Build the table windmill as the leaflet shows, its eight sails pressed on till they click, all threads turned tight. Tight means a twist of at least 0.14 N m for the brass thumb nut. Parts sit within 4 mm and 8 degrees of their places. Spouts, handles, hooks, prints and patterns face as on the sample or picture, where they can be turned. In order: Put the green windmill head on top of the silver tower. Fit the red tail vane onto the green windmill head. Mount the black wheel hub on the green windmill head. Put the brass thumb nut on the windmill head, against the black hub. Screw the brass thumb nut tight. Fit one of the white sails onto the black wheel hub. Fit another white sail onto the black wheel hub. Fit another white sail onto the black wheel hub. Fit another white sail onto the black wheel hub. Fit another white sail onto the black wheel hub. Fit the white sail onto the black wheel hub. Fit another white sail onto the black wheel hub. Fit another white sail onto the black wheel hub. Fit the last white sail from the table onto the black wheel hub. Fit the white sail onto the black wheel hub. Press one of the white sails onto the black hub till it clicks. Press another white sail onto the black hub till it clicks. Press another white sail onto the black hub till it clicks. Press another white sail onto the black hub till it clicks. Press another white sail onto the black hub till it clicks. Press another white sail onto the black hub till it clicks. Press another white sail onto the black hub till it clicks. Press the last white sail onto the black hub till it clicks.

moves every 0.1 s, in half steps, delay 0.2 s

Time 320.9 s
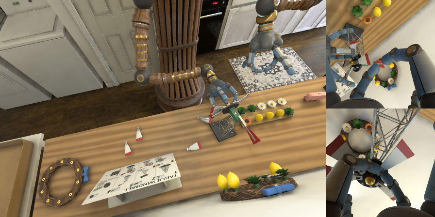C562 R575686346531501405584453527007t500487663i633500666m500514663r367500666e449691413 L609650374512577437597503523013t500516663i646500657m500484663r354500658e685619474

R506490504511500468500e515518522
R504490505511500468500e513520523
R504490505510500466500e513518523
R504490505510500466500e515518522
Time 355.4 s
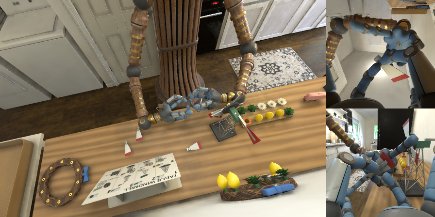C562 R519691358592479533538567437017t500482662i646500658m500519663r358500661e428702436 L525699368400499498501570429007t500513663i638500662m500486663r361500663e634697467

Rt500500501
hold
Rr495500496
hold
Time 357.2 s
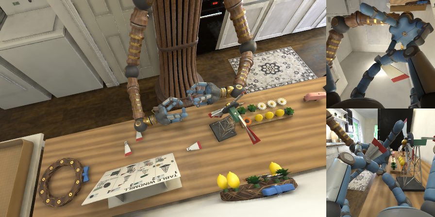C562 R514692356592479533538567436017t500482663i646500658m500519662r354500657e426701435 L523691374400499493504567426007t500513663i638500662m500486663r361500663e636699474

L499438520474474495500e512506540
L502440514475476493500e516498530
L504442509477474492500e522492521
L506442504477474490500e527486513
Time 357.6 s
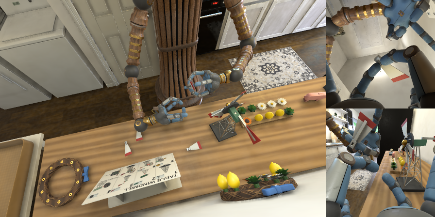C562 R514692356592479533538567436017t500482663i646500658m500519662r354500657e426701435 L522677379403500474522553418007t500513663i638500662m500486663r361500663e640701486

L507442501477474490500e524484505
L508442499477474490500e512492502
L509442496478474487500e488510503
L510442492479474485500e461528501
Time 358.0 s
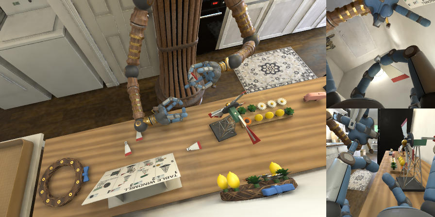C562 R514692356592479533538567436017t500482663i646500658m500519662r354500657e426701435 L523664379410501456542535416007t500513663i638500662m500486663r361500663e646698489

L510444487479474485500
L511446485481472484500
L513446484481472484500
L514448481482472482500
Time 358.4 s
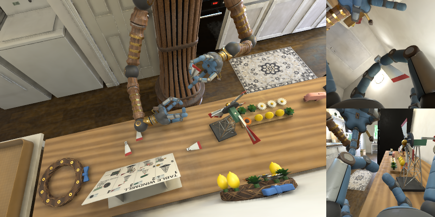C562 R514692356592479533538567436017t500482663i646500658m500519662r354500657e426701435 L526652377420502439560516422007t500513663i638500662m500486663r361500663e639702489

L516450481482472482500
L515450479484472481500
L515450479485472478500
L515452479485474478500
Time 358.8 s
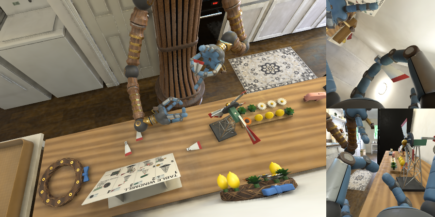C562 R514692356592479533538567436017t500482663i646500658m500519662r354500657e426701435 L529640372435502424576497435007t500513663i638500662m500486663r361500663e629707483

L518454475485474478500
L522454474487472477500
L524458473488472477500
L529470471490474476500
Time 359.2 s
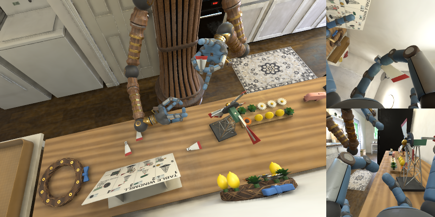C562 R514692356592479533538567436017t500482663i646500658m500519662r354500657e426701435 L534630366451503413585477452007t500513663i638500662m500486663r361500663e626703470

L536484471492474475500
L536506477492472475500
L532528483492472475500
L526546489494474474500
